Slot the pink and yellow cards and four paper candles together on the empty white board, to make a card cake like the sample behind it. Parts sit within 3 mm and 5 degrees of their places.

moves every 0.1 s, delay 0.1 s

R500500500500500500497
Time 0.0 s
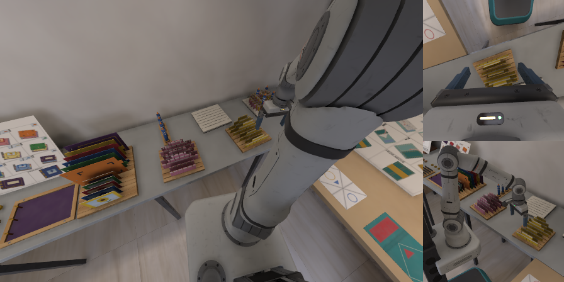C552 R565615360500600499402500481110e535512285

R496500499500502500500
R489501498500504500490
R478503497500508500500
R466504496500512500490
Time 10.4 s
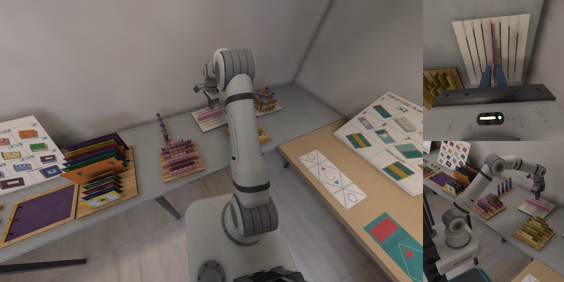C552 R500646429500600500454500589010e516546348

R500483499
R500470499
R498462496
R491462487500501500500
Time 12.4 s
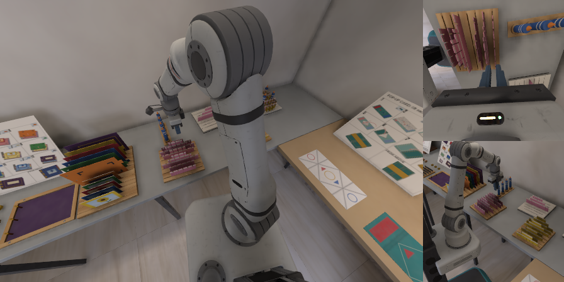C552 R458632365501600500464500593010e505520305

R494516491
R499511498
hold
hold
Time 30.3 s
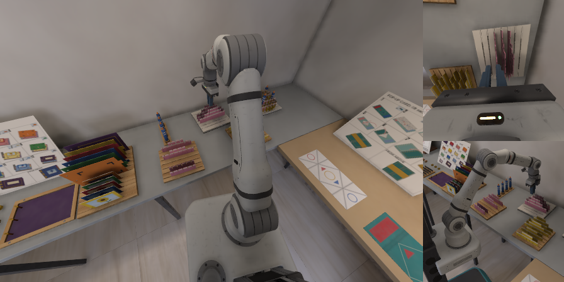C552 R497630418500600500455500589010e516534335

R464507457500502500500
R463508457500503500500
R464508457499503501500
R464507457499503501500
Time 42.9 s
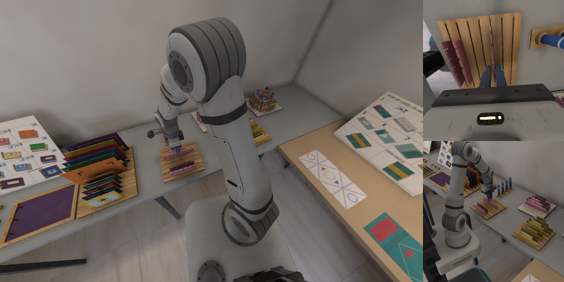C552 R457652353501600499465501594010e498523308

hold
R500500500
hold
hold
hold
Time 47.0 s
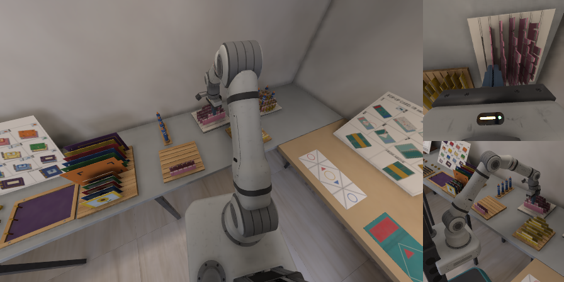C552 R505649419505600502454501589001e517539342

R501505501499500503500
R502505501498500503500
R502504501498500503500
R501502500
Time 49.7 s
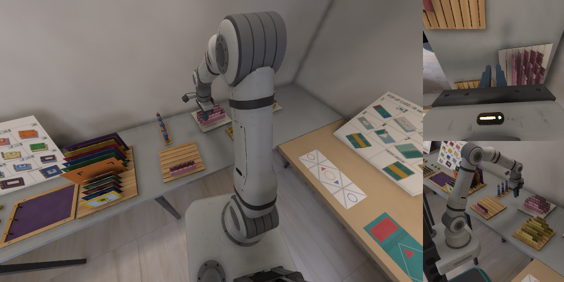C552 R490634389501600500458500591010e515523318

R476509450500502501500
R476509450500502501500
R475510449499502501500
R474509449499502500500
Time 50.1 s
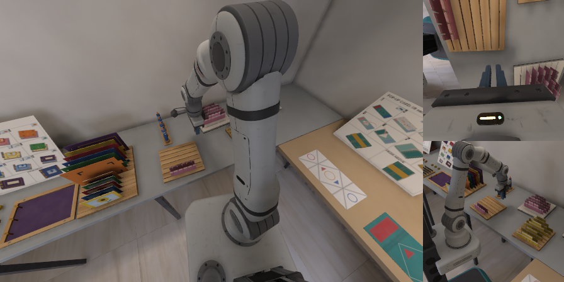C552 R480638368501600500460500592010e513519307

R475509449499502500500
R475509449500502500500
R476510451500502501500
R478514455499502501500
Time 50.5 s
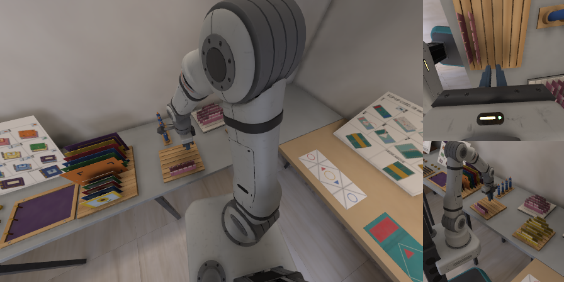C552 R470642348501600501463500593010e511516298

R481517462499502501500
R488519476
R494517490
R499511498
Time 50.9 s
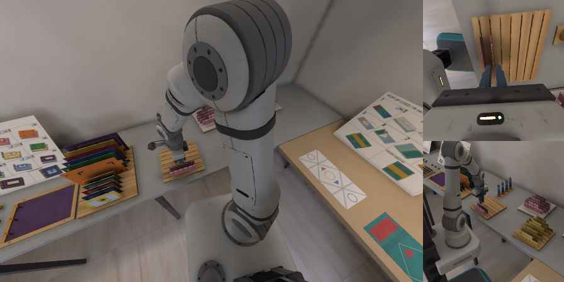C552 R464649335500600500465500594010e507517295

hold
R500500500
hold
R500501501
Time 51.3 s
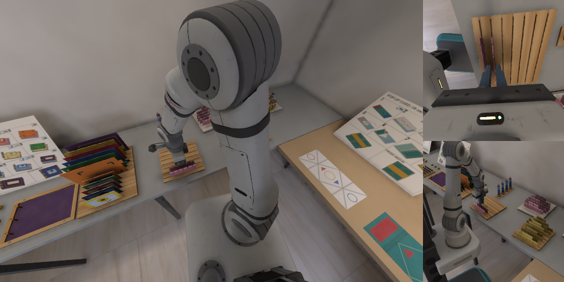C552 R464650334500600500465500594010e505517297

R499505500
R499509500
R500513500
R500514500
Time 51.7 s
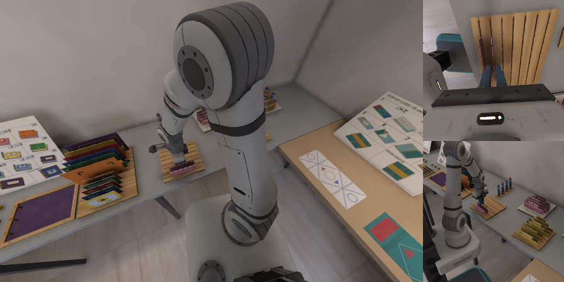C552 R463653335500600500465500594010e503518298

R500513500
R500511500
R500506500
hold
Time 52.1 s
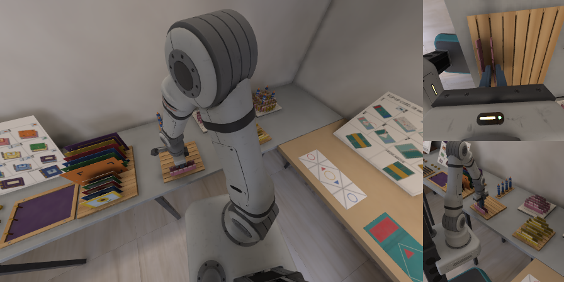C552 R464658335500600500465500594010e500520301

R500500500
R500500500500500500490
hold
hold
hold
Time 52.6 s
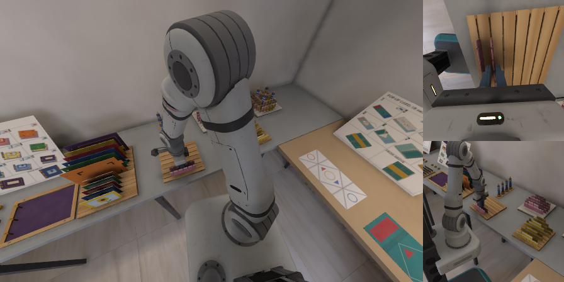C552 R463658335500600500465500594005e499520302

hold
hold
R500492500
R501482501
R502469504
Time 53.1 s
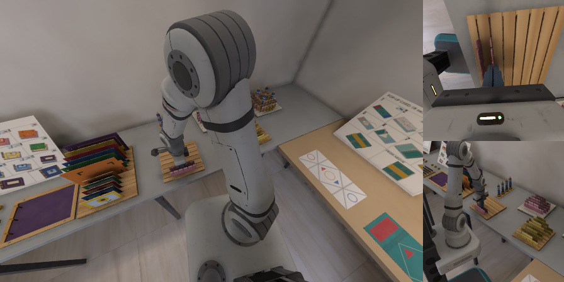C552 R464657334500600500465500594001e500520301

R503461511
R506464525500499499500
R510473539
R512483550500499499500
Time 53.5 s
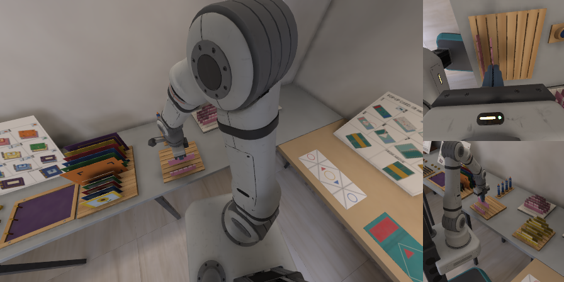C552 R465644340500600500464500593001e508516296

R513488555500498499500
R514491556501498499500
R514492556501498499500
R514492555501498499500
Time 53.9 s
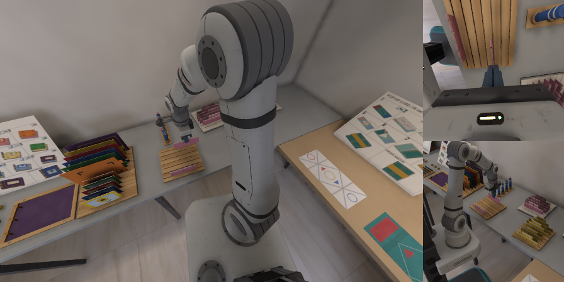C552 R470638360501600500462501593001e509518303

R514492555501498498500
R514492555
R514492555501498499500
R514492555
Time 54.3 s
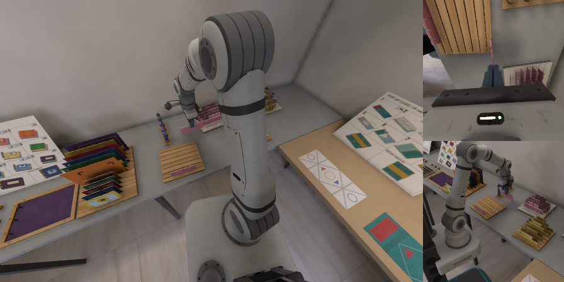C552 R476635383503600500460501592001e509523315

R514492556501498499500
R514492556501498499500
R513491555501498499500
R513491555
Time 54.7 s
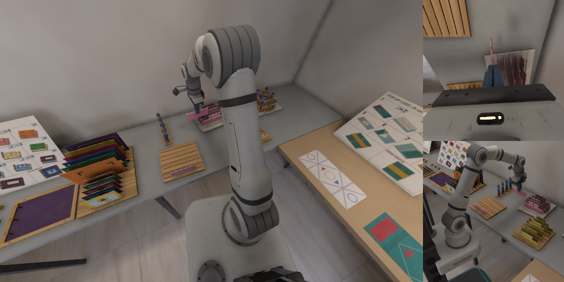C552 R481631405504600501458501591001e509530328

R514492555501498499500
R514493555501498499500
R514494554501498499500
R513503549
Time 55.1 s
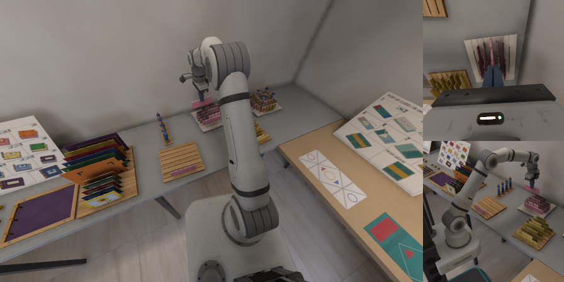C552 R487628428504600501455501589001e509542342

R511516542501499499500
R506530527
R502538512501499500500
R500541502
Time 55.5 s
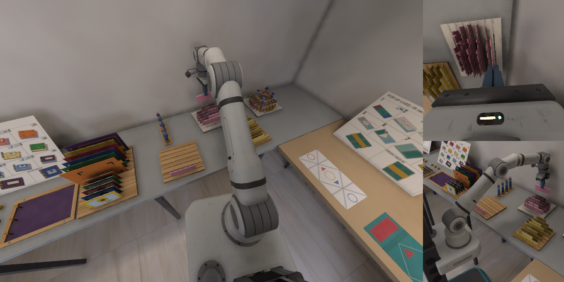C553 R491633445506600501454501589001e510557355

R501539500
R500533500
R500523500
R500511499
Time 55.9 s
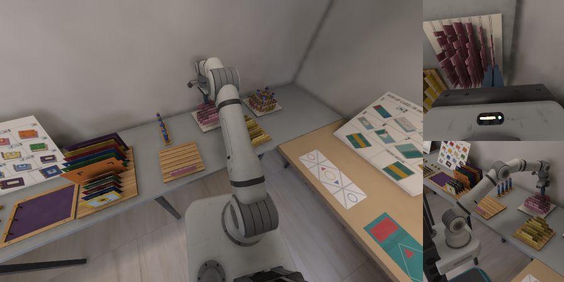C552 R492649446505600502454501589001e509563358

R500503500
hold
hold
R500502500
R501504500
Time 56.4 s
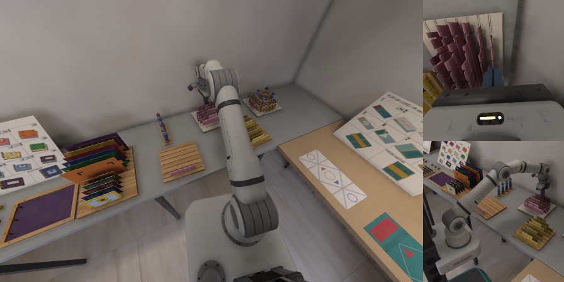C552 R491652446505600502454501589001e509564359

R501507500
R500507500
R498506499
R497505499
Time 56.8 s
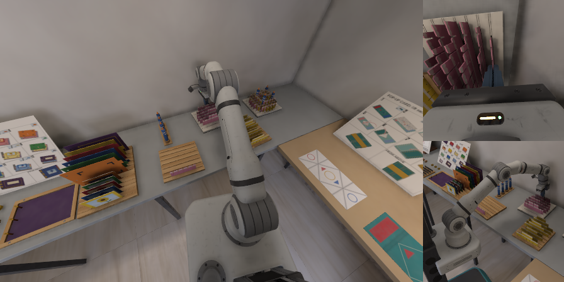C552 R492655446505600502454501589001e509565359

R498505499
R500505499
R500504500499500501500
R501504500499500503500
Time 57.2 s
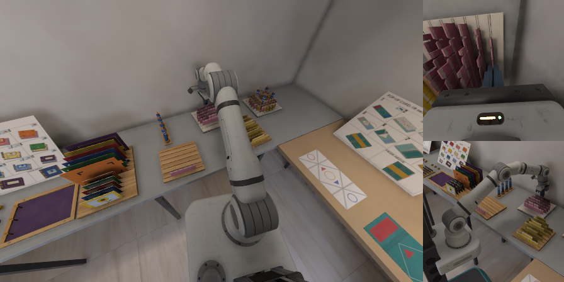C552 R491657445505600502454501589001e509565360

R502505501498500504500
R502504501498500504500
hold
hold
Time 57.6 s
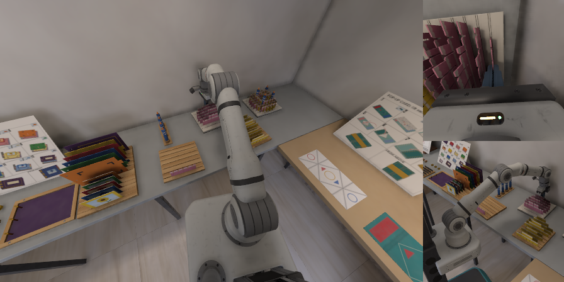C552 R492658446500600499454501589001e510567361

hold
R500500500500500500510
R500500500500500500509
hold
R500500499
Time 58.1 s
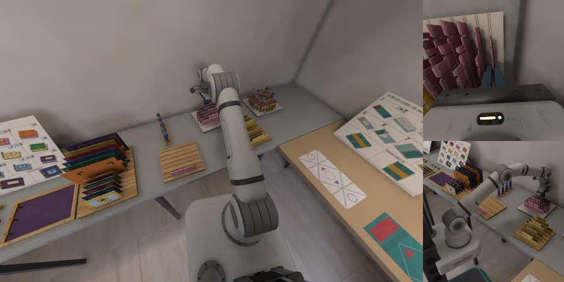C552 R492658446500600499454501589010e511567361

hold
hold
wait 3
R500492500
R500482500
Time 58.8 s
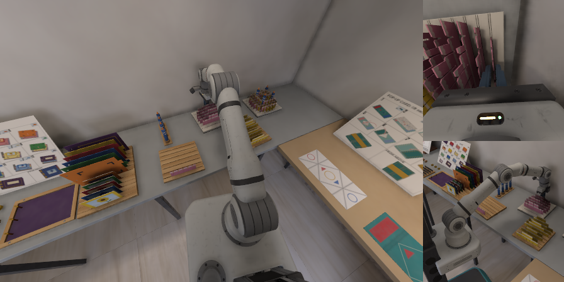C552 R492658446500600499454501589010e511567361

R500468500
R500458498
R498455490
R495459478500501500500
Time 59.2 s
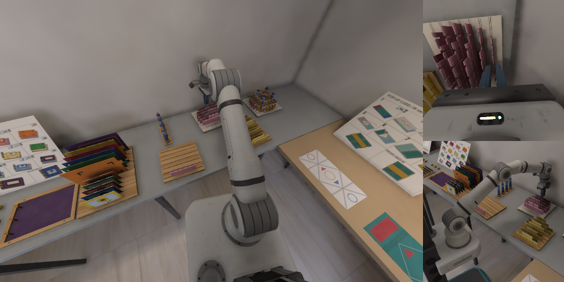C552 R492647445500600499454501589010e511563359

R492474463
R490489452500502500500
R488500445
R487502443500502500500
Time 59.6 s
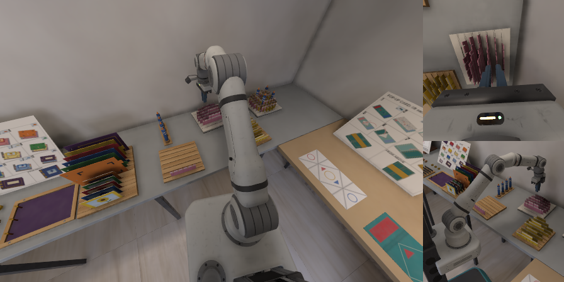C552 R489636432500600500455500589010e511547348

R488504443
R488504443499502500500
R488504444499502500500
R488504444
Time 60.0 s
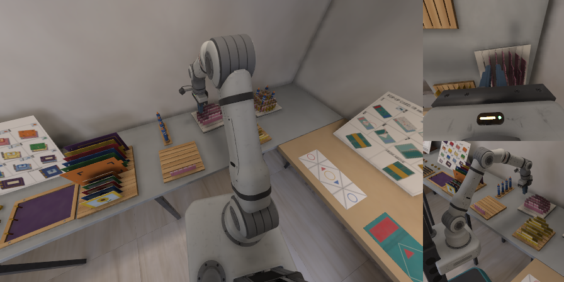C552 R484638409500600500457500590010e510533333

R488504444500501500500
R488504444499502500500
R487504444499502500500
R488504443499502500500
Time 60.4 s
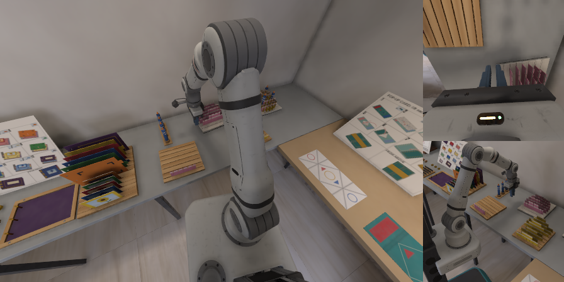C552 R479640387500600500459500591010e509525319

R488504443
R488504444500502500500
R487504444
R488504444499502500500
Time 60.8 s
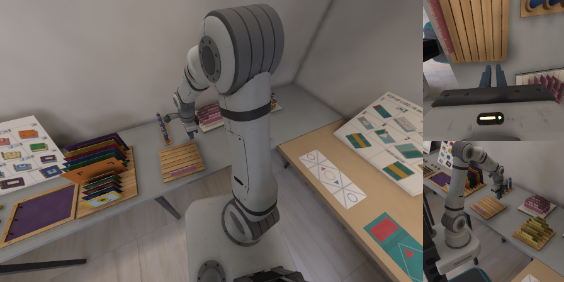C552 R474641364501600500462500592010e509519306

R488504443
R488505445499502501500
R488509449
R490513456
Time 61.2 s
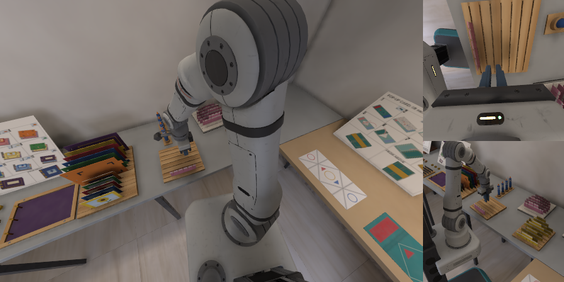C552 R469643341501600500464500593010e510516295

R494516472499501500500
R497517488
R499512498
hold
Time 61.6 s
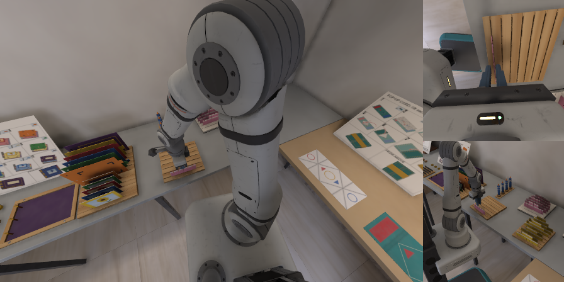C552 R466649328501600500465500594010e507516293

hold
hold
hold
hold
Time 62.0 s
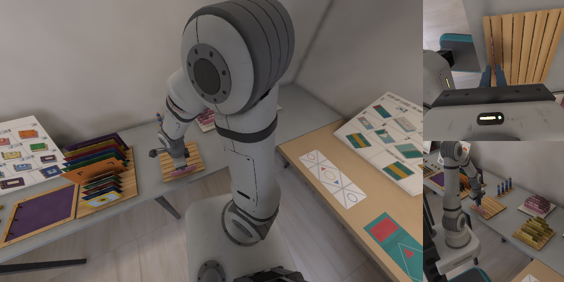C552 R466651328500600499465501594010e506516294

R500504500
R500509501
R500514501
R500515500
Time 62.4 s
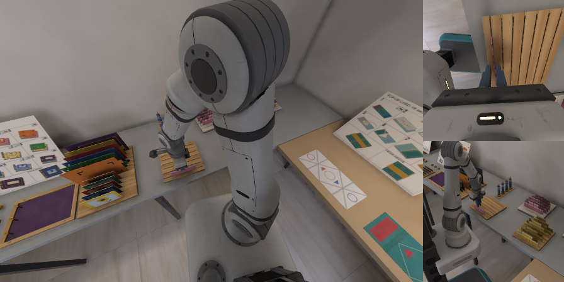C552 R466652328500600499465501594010e505517295

R500513500
R500511500
R500506500
hold
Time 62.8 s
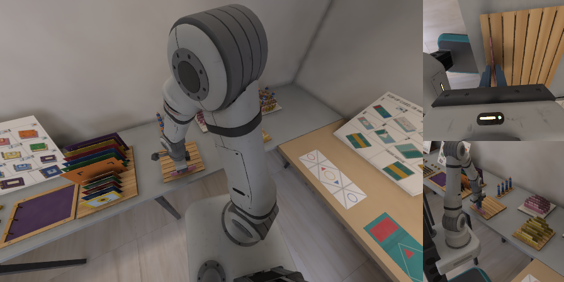C552 R466658329500600499465501594010e501519298

hold
R500500500501500500490
hold
R500500500500500500500
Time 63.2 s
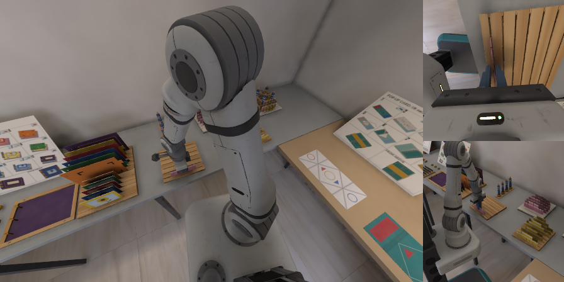C552 R466658329500600500465500594010e501519298

hold
hold
hold
R500491500
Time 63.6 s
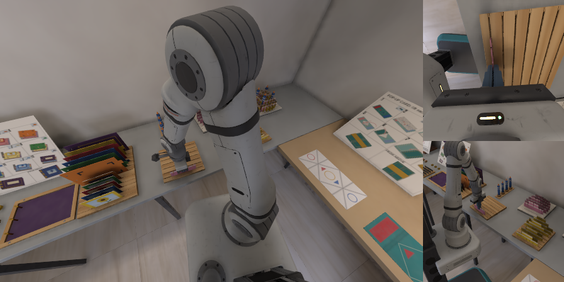C552 R466658329500600500465500594001e501519299

R500482501
R503469505
R506462512500499500500
R513468527
